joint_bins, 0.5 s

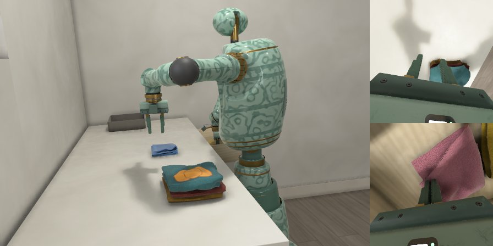R joints 55 74 -115 108 54 -44 63, 227 -406 676, -2 -1 -100, 18 -98 1, 4. L joints 108 73 -107 129 -123 100 -53, 369 316 980, 0 0 -100, -97 -23 0, 41. Torso joints 333. Base. Camera -66 1510 1282, 25 -94 -22, -97 -24 -6

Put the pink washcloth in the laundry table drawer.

128 126 128 125 129 129 127 16 128 128 128 128 128 128 128 95 128 128 128 128
